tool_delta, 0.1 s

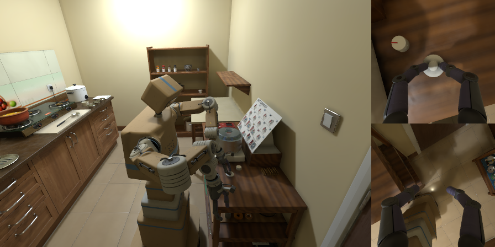R 143 679 521, 29 94 -19, -55 0 -83, 57, tips 0 -37 146, 0 37 146. L 263 791 899, 45 88 -13, -28 0 -96, 23, tips 0 21 144, 0 -18 144. Base. Camera 822, -2 43 90, 100 4 0

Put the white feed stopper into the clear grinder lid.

R500500500500500500501t500499500i500500500 L500500500500500500515t500506502i500491502 B500500500
